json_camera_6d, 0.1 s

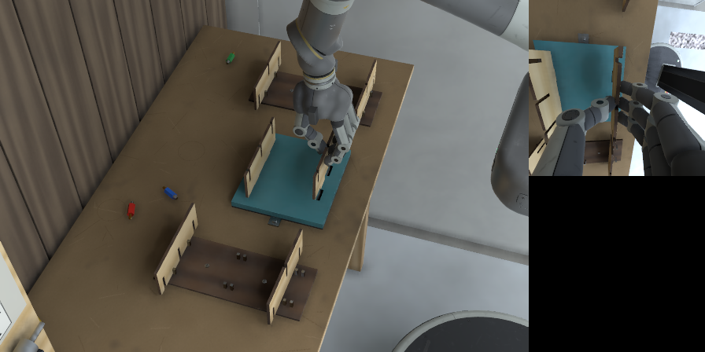R 129 -62 1529, 14 67 73, 93 15 -32, 0, tips 0 -13 175, 30 10 178, 0 9 178, -30 10 177. Base. Camera 2083, -3 -67 -74
{"arm": {"position": [0.129, -0.062, 1.529], "rotation": [0.326, -0.725, 0.607, 0.934, 0.150, -0.323], "gripper": 0.000, "thumb": [0.000, -0.013, 0.175], "index": [0.030, 0.010, 0.178], "middle": [0.000, 0.009, 0.178], "ring": [-0.030, 0.010, 0.177]}, "base": [0.000, 0.000, 0.000]}

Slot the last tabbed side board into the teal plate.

{"arm": {"position": [0.127, -0.047, 1.531], "rotation": [0.326, -0.723, 0.609, 0.935, 0.151, -0.322], "gripper": 0.000, "thumb": [0.000, 0.012, 0.162], "index": [0.030, -0.002, 0.172], "middle": [0.000, -0.005, 0.172], "ring": [-0.030, -0.002, 0.172]}, "base": [0.000, 0.000, 0.000]}
